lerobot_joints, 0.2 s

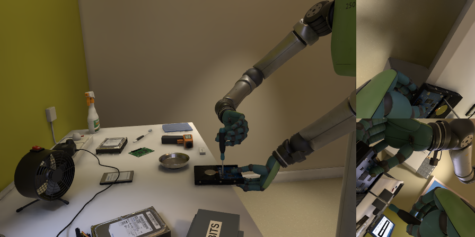R joints 37 35 -63 84 -36 29 -8, 574 -11 136, 81 57 -14, -58 81 -7, 13, tips 15 31 126, 21 59 125, 4 58 124, -12 66 122, -27 70 109. L joints 63 15 -126 87 -9 -52 -80, 527 -25 4, 84 -54 -6, -4 -18 98, 10, tips 16 -30 126, 22 -57 124, 4 -54 121, -12 -53 120, -28 -62 109. Camera 878 607 373, -25 -94 -24, -96 27 -4
{"right_j1.pos": 36.7, "right_j2.pos": 35.2, "right_j3.pos": -63.5, "right_j4.pos": 84.2, "right_j5.pos": -36.3, "right_j6.pos": 28.8, "right_j7.pos": -8.2, "right_grip.pos": 13, "right_thumb_x.pos": 14.6, "right_thumb_y.pos": 30.7, "right_thumb_z.pos": 125.7, "right_index_x.pos": 21.4, "right_index_y.pos": 58.9, "right_index_z.pos": 124.7, "right_middle_x.pos": 3.6, "right_middle_y.pos": 57.9, "right_middle_z.pos": 123.5, "right_ring_x.pos": -12.3, "right_ring_y.pos": 65.7, "right_ring_z.pos": 121.5, "right_little_x.pos": -27.1, "right_little_y.pos": 69.6, "right_little_z.pos": 109.4, "left_j1.pos": 62.7, "left_j2.pos": 14.7, "left_j3.pos": -125.7, "left_j4.pos": 87.5, "left_j5.pos": -8.6, "left_j6.pos": -51.6, "left_j7.pos": -80.0, "left_grip.pos": 10, "left_thumb_x.pos": 15.9, "left_thumb_y.pos": -30.3, "left_thumb_z.pos": 126.1, "left_index_x.pos": 22.0, "left_index_y.pos": -56.6, "left_index_z.pos": 124.0, "left_middle_x.pos": 4.0, "left_middle_y.pos": -54.1, "left_middle_z.pos": 121.2, "left_ring_x.pos": -12.4, "left_ring_y.pos": -52.8, "left_ring_z.pos": 119.8, "left_little_x.pos": -27.6, "left_little_y.pos": -62.0, "left_little_z.pos": 109.0}

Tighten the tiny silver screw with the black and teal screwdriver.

{"right_j1.pos": 40.4, "right_j2.pos": 33.4, "right_j3.pos": -63.9, "right_j4.pos": 76.6, "right_j5.pos": -36.2, "right_j6.pos": 43.0, "right_j7.pos": -8.6, "right_grip.pos": 0, "right_thumb_x.pos": 16.7, "right_thumb_y.pos": 58.8, "right_thumb_z.pos": 115.5, "right_index_x.pos": 20.4, "right_index_y.pos": 45.7, "right_index_z.pos": 119.5, "right_middle_x.pos": 4.5, "right_middle_y.pos": 46.7, "right_middle_z.pos": 118.0, "right_ring_x.pos": -12.3, "right_ring_y.pos": 65.3, "right_ring_z.pos": 122.3, "right_little_x.pos": -27.0, "right_little_y.pos": 69.7, "right_little_z.pos": 109.4, "left_j1.pos": 62.6, "left_j2.pos": 14.6, "left_j3.pos": -125.8, "left_j4.pos": 87.2, "left_j5.pos": -8.5, "left_j6.pos": -51.6, "left_j7.pos": -80.1, "left_grip.pos": 0, "left_thumb_x.pos": 15.1, "left_thumb_y.pos": -52.2, "left_thumb_z.pos": 120.0, "left_index_x.pos": 21.0, "left_index_y.pos": -47.4, "left_index_z.pos": 120.1, "left_middle_x.pos": 4.7, "left_middle_y.pos": -49.2, "left_middle_z.pos": 118.5, "left_ring_x.pos": -12.4, "left_ring_y.pos": -52.6, "left_ring_z.pos": 119.7, "left_little_x.pos": -27.3, "left_little_y.pos": -62.6, "left_little_z.pos": 108.9}
